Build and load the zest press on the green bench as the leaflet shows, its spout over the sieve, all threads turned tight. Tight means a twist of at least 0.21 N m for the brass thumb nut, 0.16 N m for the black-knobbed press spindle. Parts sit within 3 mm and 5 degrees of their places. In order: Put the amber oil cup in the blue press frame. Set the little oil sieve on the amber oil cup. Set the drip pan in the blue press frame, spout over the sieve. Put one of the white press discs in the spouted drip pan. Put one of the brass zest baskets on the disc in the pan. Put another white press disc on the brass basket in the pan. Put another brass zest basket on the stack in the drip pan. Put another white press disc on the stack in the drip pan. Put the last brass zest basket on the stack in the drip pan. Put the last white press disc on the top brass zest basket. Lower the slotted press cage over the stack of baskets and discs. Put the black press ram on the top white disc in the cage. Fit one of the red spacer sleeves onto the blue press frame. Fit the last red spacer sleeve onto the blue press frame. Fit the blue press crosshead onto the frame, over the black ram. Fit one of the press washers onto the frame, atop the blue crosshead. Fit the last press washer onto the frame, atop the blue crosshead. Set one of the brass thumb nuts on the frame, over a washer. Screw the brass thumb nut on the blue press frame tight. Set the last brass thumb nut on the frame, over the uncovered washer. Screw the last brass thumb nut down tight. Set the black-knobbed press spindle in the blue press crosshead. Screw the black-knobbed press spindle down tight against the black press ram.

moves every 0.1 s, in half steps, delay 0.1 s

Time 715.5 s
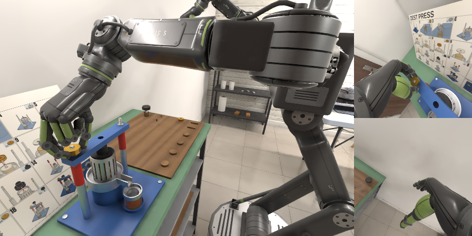C524 R509503520500600500407501537096t515488623i521606624m504606625r487607622l472604602e596487541 L448555325501600499568500573019t515469624i524433626m505435625r490460561l479460555e535507313

L504496500503570499500r500499497l500500498
L504496500503574499500
L503496502502550501500
L502494504499520502500t502469486i498520493r500499498l500499498
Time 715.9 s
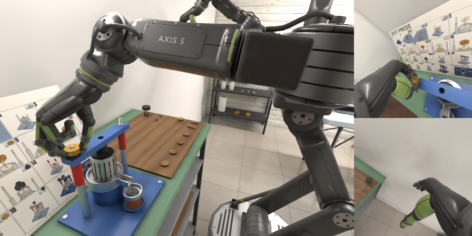C524 R510503520500600500407500537096t515488623i521606624m504606625r487607622l472604602e596487541 L448555325501600499595499531019t516469624i523433626m505436625r490459558l479460553e543511306

hold
hold
L504496505503518499500t502468486r499499499l500499499
L504496505503536499500
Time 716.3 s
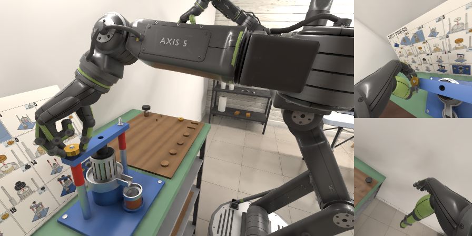C524 R509503520501600500407501537096t515488623i521606624m504606625r487607622l472604602e596487541 L448555325501600499597499524019t515469624i524433626m505435625r490458556l478459551e544511306

L502496504501550498500
L502496504501562498500
L502494504503568499500e495496504
L501494505502566501500
